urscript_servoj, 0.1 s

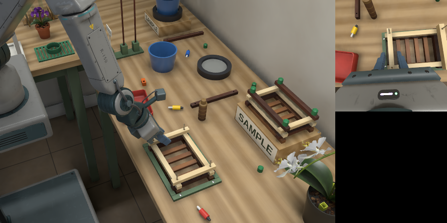R joints 45 35 -3 127 -74 -26 -149, 448 -298 51, 56 -2 -83, -2 -100 2, 33. Torso joints 539. Base. Camera 129 -933 828, 34 64 -69, 89 -46 1
servoj([0.7905, 0.6161, -0.0561, 2.2143, -1.2841, -0.4614, -2.6007])
rq_move(179)
set_torso([0.539])
set_base([0.000, 0.000, 0.0000])

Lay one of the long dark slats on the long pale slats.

servoj([0.8029, 0.5442, -0.0415, 2.2220, -1.4128, -0.4380, -2.4639])
rq_move(144)
set_base([0.000, 0.000, -0.0001])
